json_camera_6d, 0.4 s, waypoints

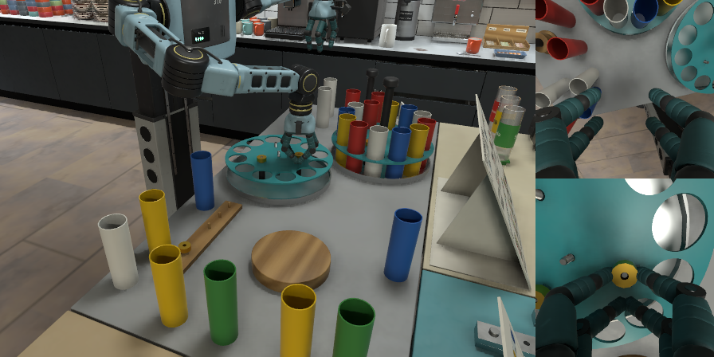R 86 -60 1123, 0 87 50, 99 8 -13, 19, tips 18 -18 130, 19 18 130, -19 6 127, -19 -4 127. L 169 -428 1278, -1 87 50, -61 39 -69, 50, tips 19 33 131, 19 -33 131, -19 -33 131, -19 33 131. Base. Camera 593, 0 -87 -50
{"right": {"position": [0.086, -0.060, 1.123], "rotation": [0.156, -0.495, 0.855, 0.988, 0.078, -0.135], "gripper": 0.019, "thumb": [0.018, -0.018, 0.130], "index": [0.019, 0.018, 0.130], "middle": [-0.019, 0.006, 0.127], "ring": [-0.019, -0.004, 0.127]}, "left": {"position": [0.169, -0.428, 1.278], "rotation": [0.790, 0.310, -0.529, -0.613, 0.391, -0.686], "gripper": 0.050, "thumb": [0.019, 0.033, 0.131], "index": [0.019, -0.033, 0.131], "middle": [-0.019, -0.033, 0.131], "ring": [-0.019, 0.033, 0.131]}, "base": [0.000, 0.000, 0.000]}

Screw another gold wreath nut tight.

{"right": {"position": [0.072, -0.065, 1.131], "rotation": [0.900, -0.211, 0.382, 0.436, 0.450, -0.779], "gripper": 0.004, "thumb": [0.018, 0.000, 0.123], "index": [0.019, -0.009, 0.117], "middle": [-0.019, -0.012, 0.117], "ring": [-0.019, 0.013, 0.116]}, "left": {"position": [0.169, -0.428, 1.278], "rotation": [0.790, 0.309, -0.529, -0.613, 0.392, -0.686], "gripper": 0.050, "thumb": [0.019, 0.033, 0.131], "index": [0.019, -0.033, 0.131], "middle": [-0.019, -0.033, 0.131], "ring": [-0.019, 0.033, 0.131]}, "base": [0.000, 0.000, 0.000]}
